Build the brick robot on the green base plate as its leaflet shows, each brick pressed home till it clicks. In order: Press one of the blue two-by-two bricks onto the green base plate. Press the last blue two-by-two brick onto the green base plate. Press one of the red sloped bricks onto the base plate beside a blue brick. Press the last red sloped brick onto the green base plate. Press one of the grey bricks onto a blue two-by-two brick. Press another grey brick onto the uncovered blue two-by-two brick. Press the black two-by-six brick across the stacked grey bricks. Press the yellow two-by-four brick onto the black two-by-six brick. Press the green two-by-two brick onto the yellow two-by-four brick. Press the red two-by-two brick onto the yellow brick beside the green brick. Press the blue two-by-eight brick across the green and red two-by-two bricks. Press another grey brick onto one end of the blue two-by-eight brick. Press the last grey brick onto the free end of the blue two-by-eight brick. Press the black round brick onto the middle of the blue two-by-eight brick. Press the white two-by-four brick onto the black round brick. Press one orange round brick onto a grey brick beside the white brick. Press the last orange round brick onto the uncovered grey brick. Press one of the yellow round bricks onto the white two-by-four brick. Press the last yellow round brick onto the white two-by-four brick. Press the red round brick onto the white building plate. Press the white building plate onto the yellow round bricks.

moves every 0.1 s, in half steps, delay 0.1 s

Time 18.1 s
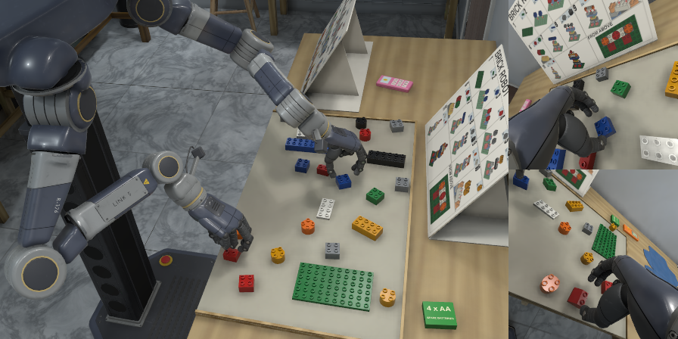C542 R465730447500600500594500466043t515517624i524576625m506576625r490540566l478539560e386683398 L534731500500600500402500479042t515482624i524424625m506424625r490460566l479461559e480681569

L498498500
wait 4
L498500500
hold
R498498502
hold
hold
L498512502500502500500
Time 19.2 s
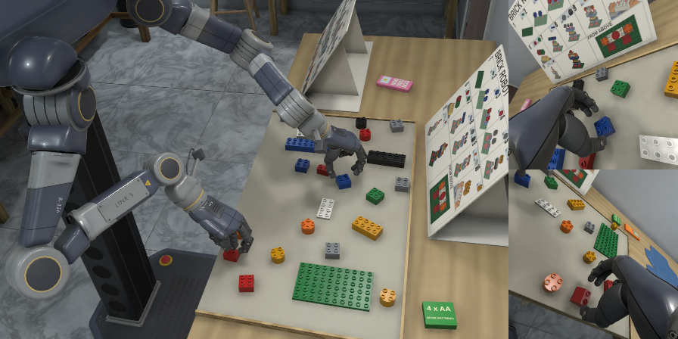C542 R464730447500600500594500466043t515517624i524576625m506576625r490540566l478539560e386683397 L534731500500600500402500479042t515482624i524424625m506424625r490460566l479461559e480681569

L498524502
L498526504
L498522502
L498512502
hold
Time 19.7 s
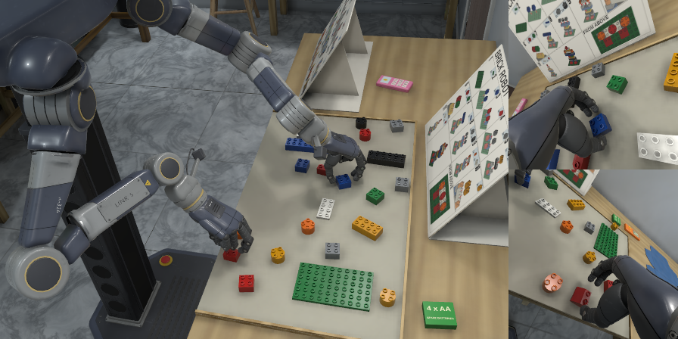C542 R464730447500600500594500466043t515517624i524576625m506576625r490540566l478539560e386683397 L534737500500600500402500480042t515482624i524424625m506424625r490460566l479461559e479683569

hold
L498500500t500495500i500505500m500505500
L500502500
Lt500495500m500505500
L498502502t500496500i500505500m500505500
L498502502t500496500m500505500
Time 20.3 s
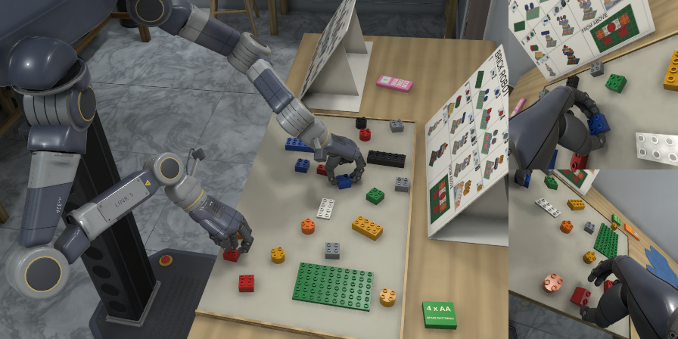C542 R464730447500600500594500466043t515517624i524576625m506576625r490540566l478539560e386683397 L534737500500600500402500480032t515477624i524429625m506430625r490460566l479461559e478683568

Lt500496500i500505500m500505500
Lt500494498i499502499m500502499
L498496500t501481495i499508498m500508497r500500497l500500498
L496478500t503469489i498514496m500514494
L496458494498502498500t503466487i498517495m499516493r500500497l501500497e514486501
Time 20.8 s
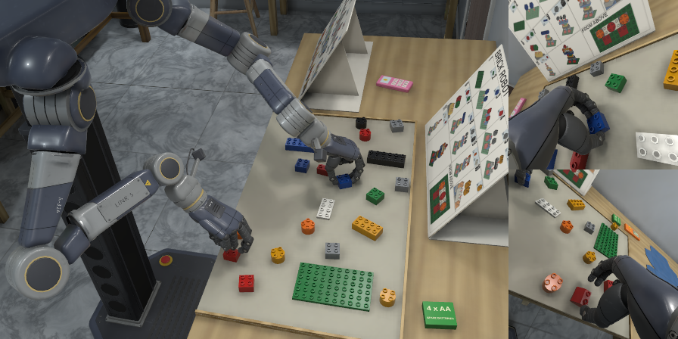C542 R465730447500600500594500466043t515517624i524576625m506576625r490540566l478539560e386683397 L534736500500600500402500480026t515473624i524432625m506432625r490460564l479461558e479683569

L488452467498506498500i498518495m499518493r500500497l501500497e523480485
L480458435500512500500i498518494r500500497
L472476408502516500500r500500497l500500498
L467494392500520500500t504466486r500500497l500500498e519484421
L463502386500520500500e515482415
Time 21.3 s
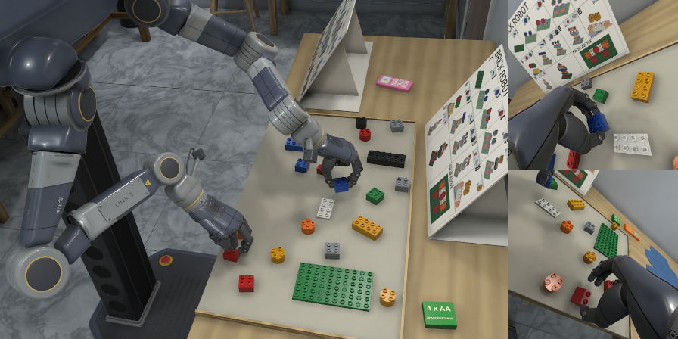C542 R465730447500600500594500466043t515517624i524576625m506576625r490540566l478539560e386683397 L528728480500600500400500493025t515473624i524433625m506433625r490460560l479461554e484678556

L465502386500520500500m499517493r500499497l500499498e508482411
L463502386498522500500e502482410
L465502388498522500500e496478410
L465502388500520500500r500499499l500499499e486478407
L465502390500520498500e478476405
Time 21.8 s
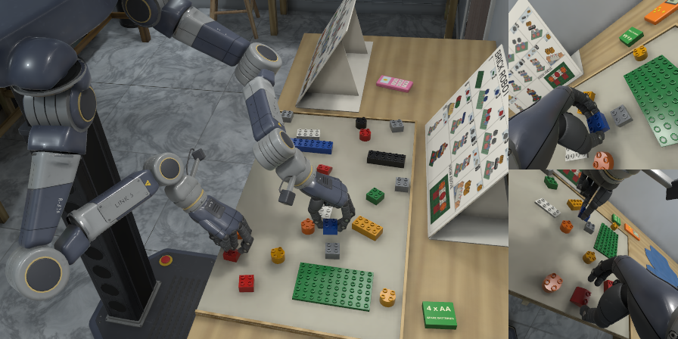C542 R464730447500600500594500466043t515517624i524576625m506576625r490540566l478539560e386683397 L519729449500600501401500512025t515473624i524433625m506433625r490459557l479460552e484672531

L468506400498518498500e473476414
L473510416498516500500r499499499l500499499
L480516443498512500500
L490520471498506498500
L498514492
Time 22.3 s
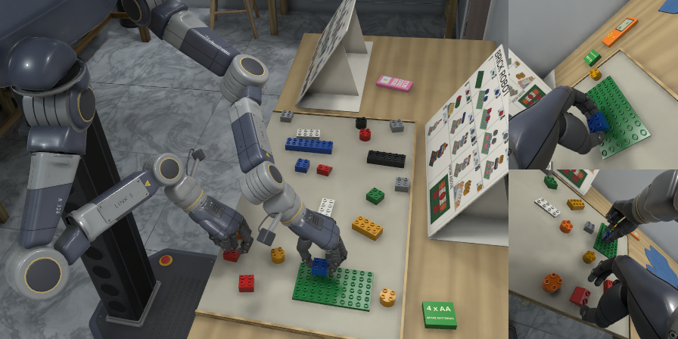C542 R464730447500600500594500466043t515517624i524576625m506576625r490540566l478539560e386683398 L513733428500600500403500525025t515473624i524433625m506433625r490458556l478458551e477668513

Lr500499499
hold
L498500502
hold
hold
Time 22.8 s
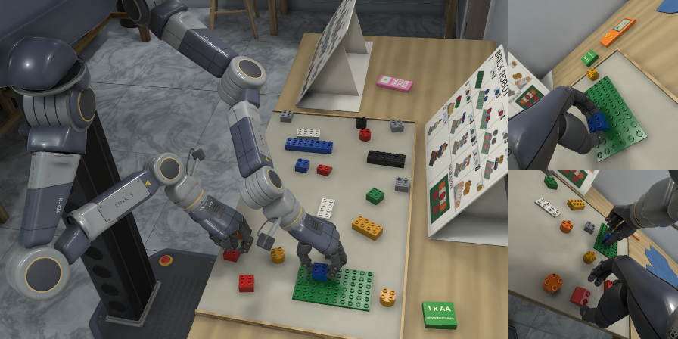C542 R464730447500600500594500466043t515517624i524576625m506576625r490540566l478539560e386683397 L513734428500600500403500524025t515473624i524433625m506433625r490457556l478458551e476668512

L498500504
L496504504
L496504504
L498504502
L498504502
L498506502
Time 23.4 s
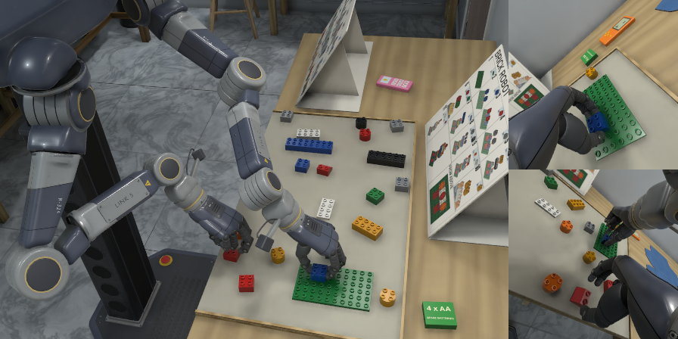C542 R464730447500600500594500466043t515517624i524576625m506576625r490540566l478539560e386683397 L512735428500600500403500524025t515473624i524433625m506433625r490457556l478458551e476669513

L498508502
L498512502
R500500500500502500500 L498516502
R500500500 L498520502
hold
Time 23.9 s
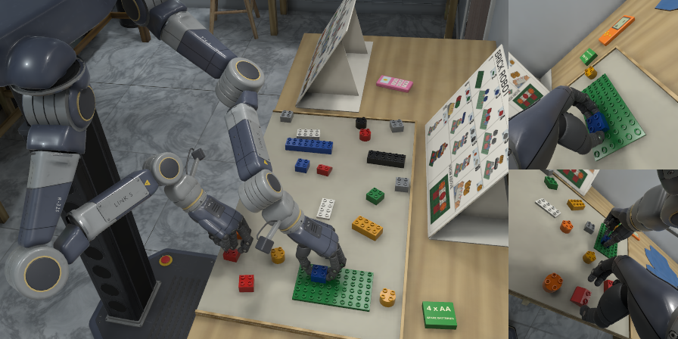C542 R464730447500600500594500465043t515517624i524576625m506576625r490540566l478539560e386683398 L512736428501600500403501524025t515474624i524433625m506433625r490457556l478458551e475669512

hold
hold
L498520504
L498524504
hold
hold
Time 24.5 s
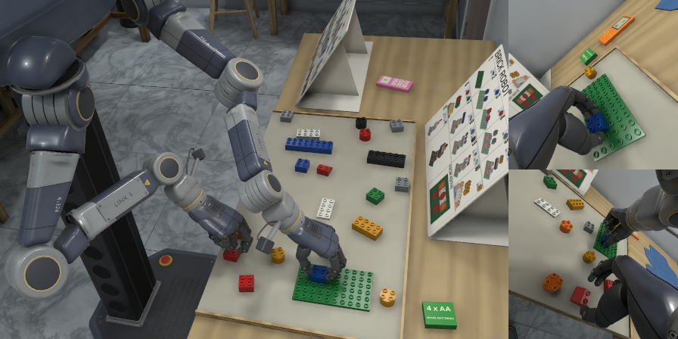C542 R464730447500600500594500465043t515517624i524576625m506576625r490540566l478539560e386683398 L512736428501600499403501524025t515474624i524434625m506433625r490457556l478458551e475669512

hold
L496528504
L496532504
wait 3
L496538504
L496542504
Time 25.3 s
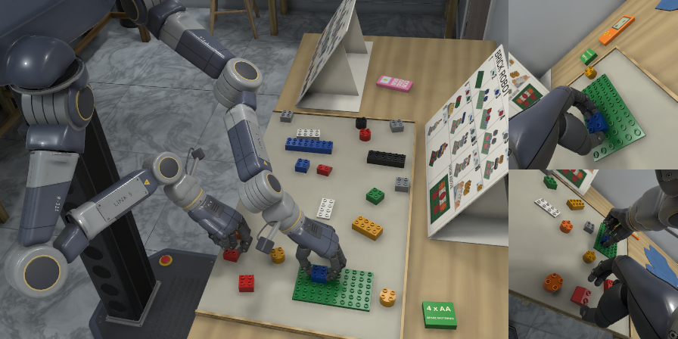C542 R464730447500600500594500465043t515517624i524576625m506576625r490540566l478539560e386683398 L513736428501600499403501524025t514474624i523434625m505434625r490457556l478458551e475669511

hold
hold
hold
L496498506
L497456510502504502500e528490524
L496432528500520500500
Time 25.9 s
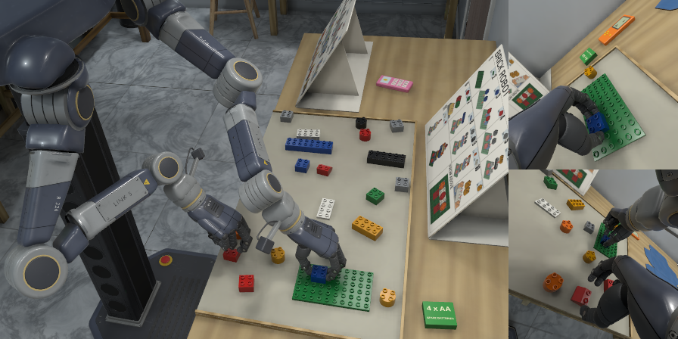C542 R464731447500600500594500465043t515517624i524576625m506576625r490540566l478539560e386684398 L512735428500600500403500525025t515474624i524433625m506433625r490457556l478458551e477669513

L490434561500538498500
L482462593500556500500
L481486613500570500500e534526662
L480500622500578500500e517518669
L480504622500580502500e502504662
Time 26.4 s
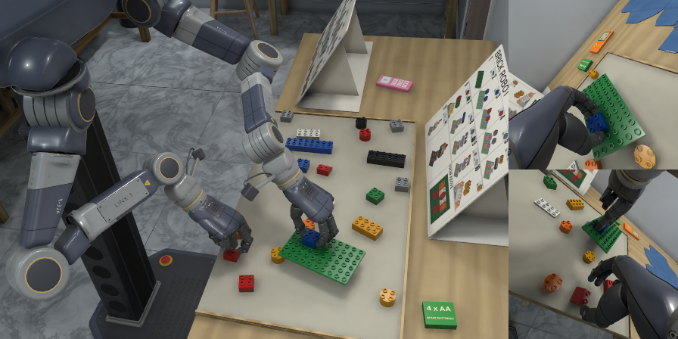C542 R464730447500600500594500465043t515517624i524576625m506576625r490540566l478539560e386683398 L509724449501600500425501566025t515474624i524433625m506433625r490457556l478458551e487674551

L477504618500578502500e493488647
L479502614500574500500e490472627
L481500611500572500500
L483502609500570502500e486460591
L484510601500566502500e480474569
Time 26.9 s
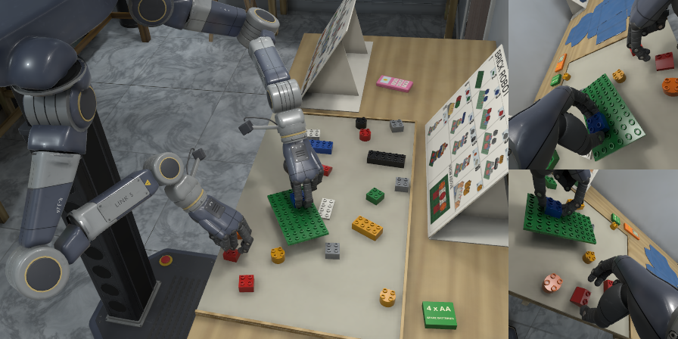C542 R464730447500600500594500465043t515517624i524576625m506576625r490540566l478539560e386683398 L504725480501600500486500599025t515474624i524433625m506433625r490457556l478458551e484667584

L486526589500558502500e473500548
L488540569500546502500e474514528
L492542537500524502500
L497536512500508500500
L498522502
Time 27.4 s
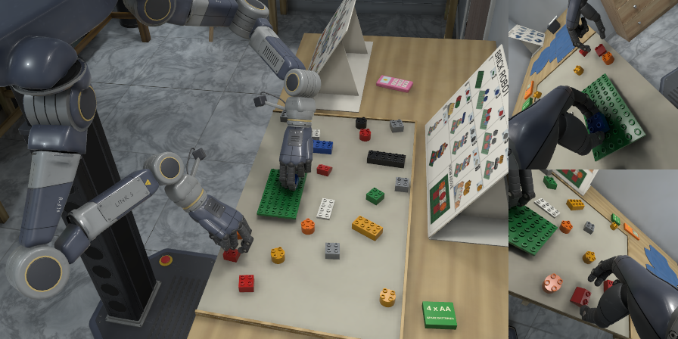C542 R464730447500600500594500465043t515517624i524576625m506576625r490540566l478539560e386683398 L501734498500600499525500597025t515474624i524433625m506433625r490457556l478458551e478670591

L500510500
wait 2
Lt502479493i499510497m500510496
Lt500496500i500502500m500502500
L498500502t500501500i500499500m500499500
Lt500502500i500497500m500498500
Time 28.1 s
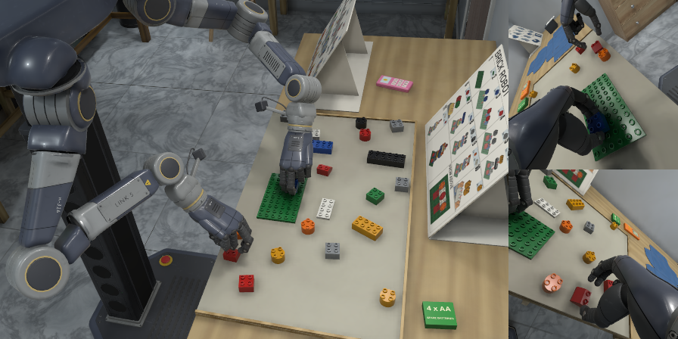C542 R464730447500600500594500465043t515517624i524576625m506576625r490540566l478539560e386683398 L501736498500600499526500597027t515475624i524433625m506433625r490457556l478458551e478670591

L498500502t500503500i500496500m500497500
L498496502t500507500i500494500m500494500r500501501l500501501
L498480502t500507500i500491500m500491500r500503503
L502462508t500504500i500495500m500494500r500500505l501502505
L512458535500504500500i500498500m500498500r500501504l501501503
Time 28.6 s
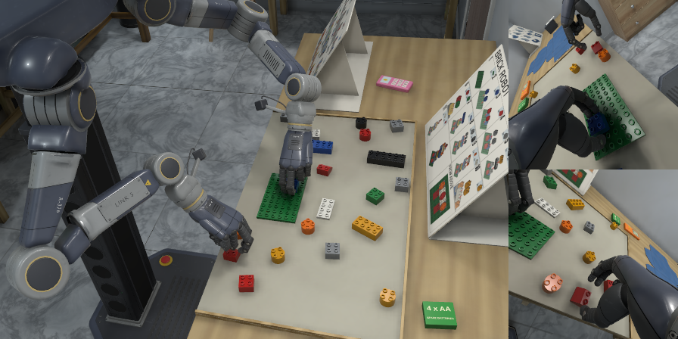C542 R465730447500600500594500465043t515517624i524576625m506576625r490540566l478539560e386683398 L501733498501600500526500597043t515482624i524424625m506424625r490459557l478459552e478669592

L524464563500510502500r500500507l501501506e492474533
L529482576500512502500r500501505
L529500576500512500500r500500504l500501504
L519514555500508500500r500500502
L510518531502504500500
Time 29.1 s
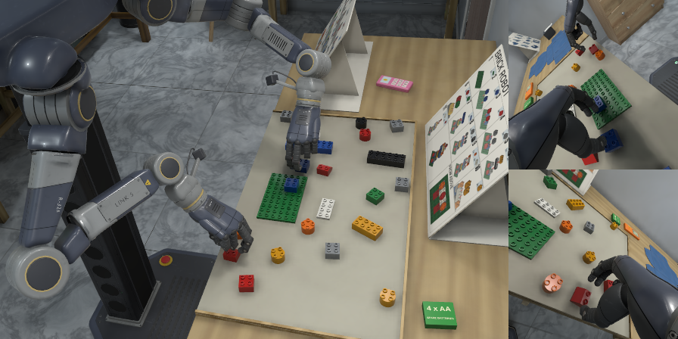C542 R464730447500600500594500465043t515517624i524576625m506576625r490540566l478539560e386683398 L508728515500600499534501594044t515483624i524424625m506424625r490460565l478461559e474666599

L503512514502502500500
L500504504
hold
hold
L498512500
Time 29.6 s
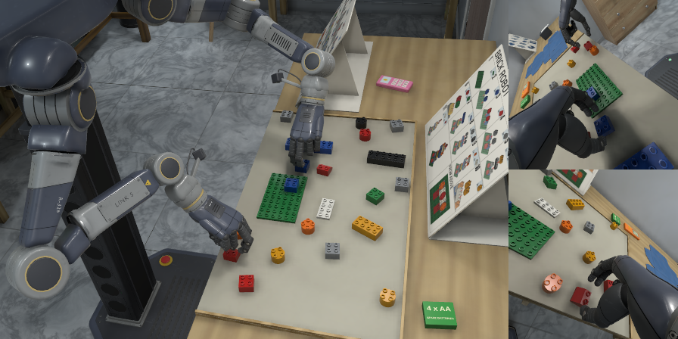C542 R464730447500600500594500465043t515517624i524576625m506576625r490540566l478539560e386683398 L509731518500600500535500594044t515483624i524424625m506424625r490460566l478461559e474667599

L498526500500502500500e502506494
L498528500
L500522500
L498512500
L498504500
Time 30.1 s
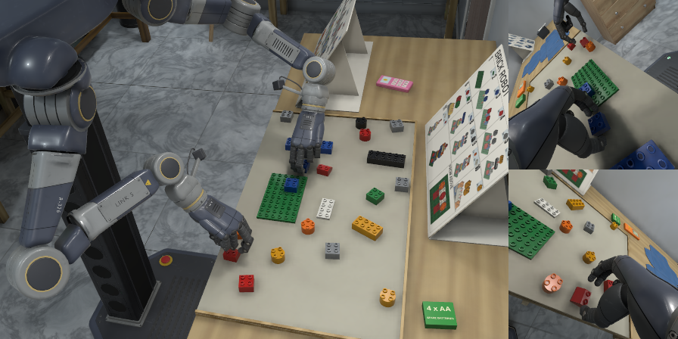C542 R465730447500600500594500465043t515517624i524576625m506576625r490540566l478539560e386683398 L509737518500600500536500593044t515483624i524424625m506424625r490460566l478461559e474669598

hold
hold
Lt500496500i500504500m500504500
L498500500t500495500m500505500
L498502498i500504500m500505500
L498502498t500496500i500504500m500505500
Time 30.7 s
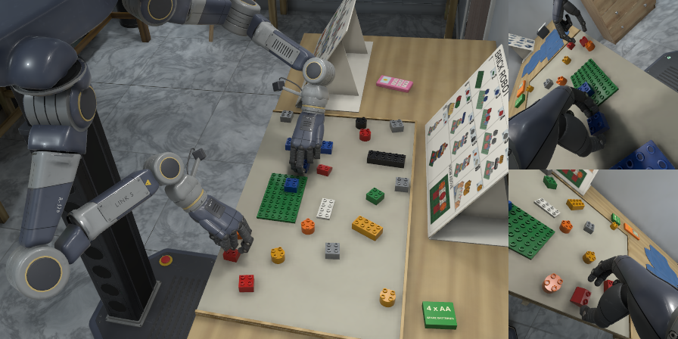C542 R464730447500600500594500465043t515517624i524576625m506576625r490540566l478539560e386683398 L509737518500600500536500593035t515479624i524428625m506429625r490460566l478461559e474669598

L498502498t500496500i500504500m500505500
Li500504500m500505500
Lt500499500i500504500m500505500
L498494500t500501500i500504500m500499500
L498476500t500494499i499501500m500503499
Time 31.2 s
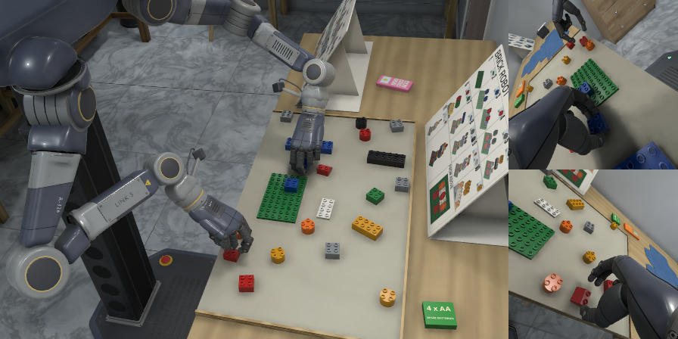C542 R464730447500600500594500465043t515517624i524576625m506576625r490540566l478539560e386683398 L509737517500600500536500593030t515478625i524433625m506433626r490460566l478461559e474669597

L496456494t502479494i499506498m500508496r500500498l501499498
L486452463500496500500t503467489i498512496m500515494r500500497e518478497
L473460428500492500500t504466487i498516495m499517493l501499497e529484478
L464478400500492500500i498517495m499518493r500500497e535496458
L459496388500492500500r500500497l500500498e540502441
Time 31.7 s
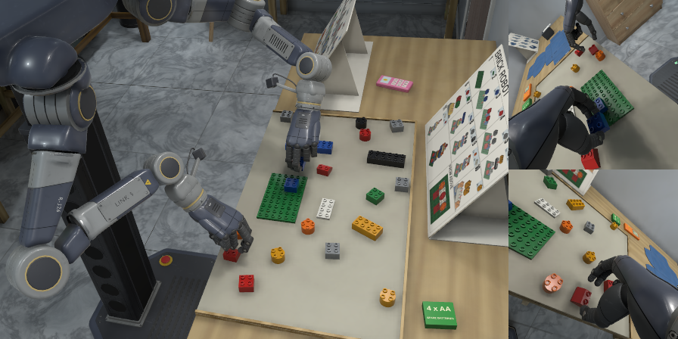C542 R464730447500600500594500465043t515517624i524576625m506576625r490540566l478539560e386683398 L504727503500600500532500595025t515474624i524433625m506433625r490460563l479460556e479665594

L461510394500490500500t503467487l500500498e536506438
L466518410498492498500r500500497l500500498e526512440
L476524439498494498500
L486528469r500499497l500499498
L493518490
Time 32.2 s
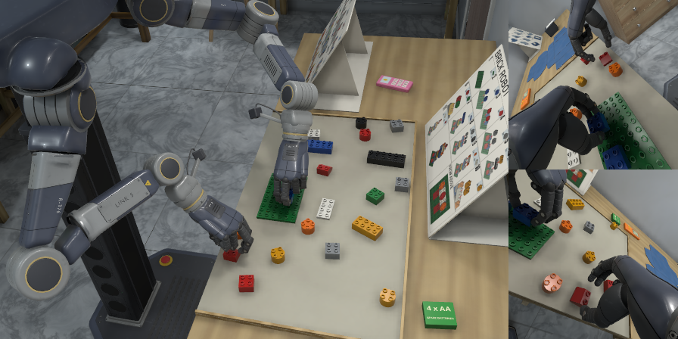C542 R464730447500600500594500465043t515517624i524576625m506576625r490540566l478539560e386683398 L497733483500600500526500597025t515474624i524433625m506433625r490460559l479460554e485668580

hold
Lm499518492r500499498l500499498
hold
R498502500 L498500500
R498514498 L500502500500502500500r500499499
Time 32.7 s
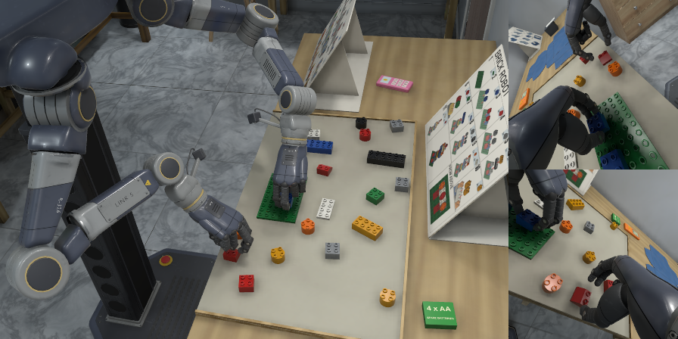C542 R464731447500600500594500465043t515517624i524576625m506576625r490540566l478539560e386683398 L497733482500600500526500597025t515474624i524433625m506434625r490458556l478458551e485669580

R498526498 L500504502500506500500
R498528498 L498504502
R498522500 L498506500
R498512500 L498506500
L498506502
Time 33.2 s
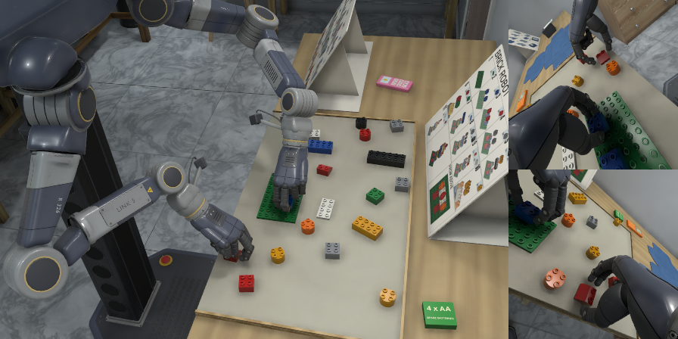C542 R464737446500600500594500465043t515517624i524576625m506576625r490540566l478539560e385683398 L497735482500600500528500596025t515474624i524433625m506434625r490458556l478458551e485670579

L498508502
L498512502
L498516502
L500518502
L498514502
